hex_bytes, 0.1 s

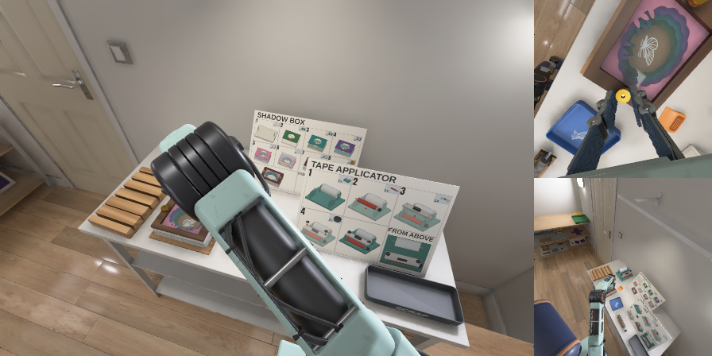R -199 675 480, 0 100 1, -56 -1 83, 24. Base. Head 17 46. Camera 767, 0 72 70, 100 0 0

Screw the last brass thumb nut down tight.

8008008007FE804A9FE99800800800800800
